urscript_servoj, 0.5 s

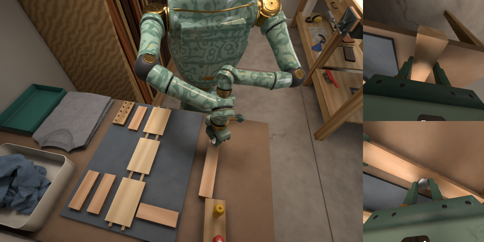R joints 96 11 -108 78 117 -85 161, 516 -31 874, 0 0 -100, 93 36 0, 30. L joints 64 22 -90 124 72 -113 116, 364 21 841, 34 -11 -93, 32 95 0, 50. Torso joints 313. Base. Camera 913 -185 1569, -60 2 -80, 8 100 -3
servoj([1.6771, 0.1855, -1.8839, 1.3575, 2.0340, -1.4869, 2.8064]) # right
rq_move(187) # right
servoj([1.1090, 0.3891, -1.5794, 2.1573, 1.2592, -1.9719, 2.0292]) # left
rq_move(140) # left
set_torso([0.313])
set_base([0.000, 0.000, 0.0000])

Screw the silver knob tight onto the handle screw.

servoj([1.6099, 0.1989, -1.7884, 1.3577, 1.9846, -1.5796, 2.1317]) # right
rq_move(161) # right
servoj([1.1086, 0.3898, -1.5790, 2.1586, 1.2579, -1.9716, 2.0303]) # left
rq_move(163) # left
set_base([0.000, 0.000, 0.0003])
